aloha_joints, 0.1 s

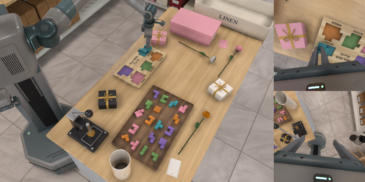R joints 119 15 -85 93 -61 100 -99, 520 1 402, 0 0 -100, 0 -100 0, 128. L joints 70 128 -101 92 102 -63 18, 60 820 48, 0 0 -100, 84 -54 0, 12. Torso joints 765. Base. Camera 1048 244 1142, -51 25 -82, 45 89 0
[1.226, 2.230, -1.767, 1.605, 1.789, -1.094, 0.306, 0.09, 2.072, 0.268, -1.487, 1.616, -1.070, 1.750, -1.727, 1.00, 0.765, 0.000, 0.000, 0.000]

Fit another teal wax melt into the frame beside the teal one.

[1.231, 2.224, -1.781, 1.602, 1.787, -1.084, 0.305, 0.05, 2.072, 0.268, -1.487, 1.615, -1.070, 1.750, -1.727, 1.00, 0.765, 0.000, 0.000, 0.000]
